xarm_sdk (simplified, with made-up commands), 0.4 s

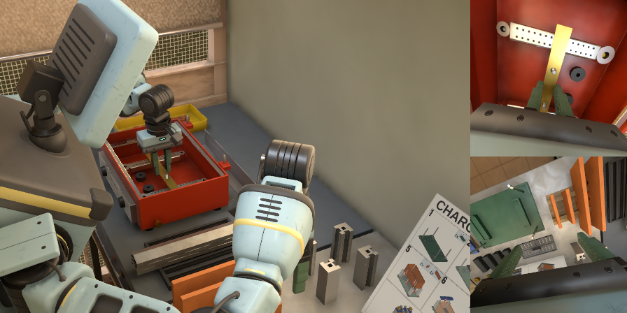R 477 -319 242, 0 0 -100, 0 100 0, 110. L 424 320 69, 1 0 -100, -100 -9 -1, 22. Base. Camera 107 -1007 943, 32 79 -53, 93 -37 0
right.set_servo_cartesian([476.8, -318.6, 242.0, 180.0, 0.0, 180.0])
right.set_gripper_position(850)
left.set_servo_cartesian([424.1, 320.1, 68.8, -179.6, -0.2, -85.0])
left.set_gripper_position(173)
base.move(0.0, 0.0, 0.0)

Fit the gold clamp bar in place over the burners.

right.set_servo_cartesian([476.6, -318.5, 242.0, 180.0, 0.0, 180.0])
left.set_servo_cartesian([424.0, 320.0, 63.5, -179.6, 0.0, -84.9])
left.set_gripper_position(0)
base.move(-0.1, 0.0, 0.0)
